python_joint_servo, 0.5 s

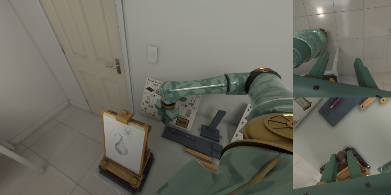R joints 63 72 -83 119 99 -91 -16, 349 -341 261, 0 0 -100, -100 -4 0, 22. L joints 51 80 -49 118 122 -114 -7, 354 401 369, -1 0 -100, 98 18 -1, 54. Torso joints 473. Base. Head -35 42. Camera 97 -48 767, 61 -43 -67, -57 -82 0
right.servo_j([1.098, 1.258, -1.445, 2.076, 1.719, -1.589, -0.287])
right.gripper.move(0.022)
left.servo_j([0.883, 1.392, -0.861, 2.057, 2.123, -1.988, -0.116])
left.gripper.move(0.054)
torso.move(0.473)
base.move(0.000, 0.000, 0.000)
head.move(-0.610, 0.733)

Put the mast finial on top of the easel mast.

right.servo_j([1.295, 1.111, -1.374, 2.159, 2.022, -1.915, -0.694])
right.gripper.move(0.000)
left.servo_j([0.882, 1.392, -0.861, 2.057, 2.123, -1.988, -0.117])
head.move(-0.609, 0.733)
